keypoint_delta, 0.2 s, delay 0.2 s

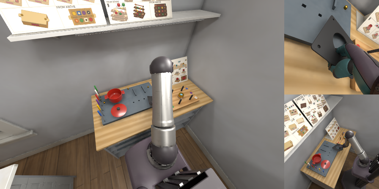R 157 792 500, 5 98 -18, -9 18 98, 0, tips 16 48 119, 23 59 122, 5 51 119, -10 42 57, -22 42 51. Base. Camera 832, 0 76 65, 100 0 0

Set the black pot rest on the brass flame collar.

R486467487532503532533498533t501522489i498485495m499491495r499500500l500500500 B500500500
